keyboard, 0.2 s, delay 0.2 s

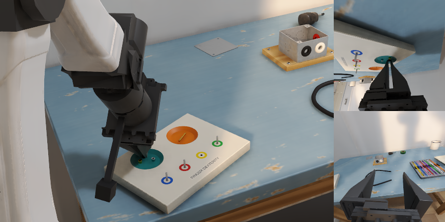R 476 336 683, -31 19 93, 94 21 28, 75. L -72 488 647, 13 79 60, -98 0 21, 5. Camera 513, -4 54 84, 100 7 0

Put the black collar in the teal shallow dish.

L> z15
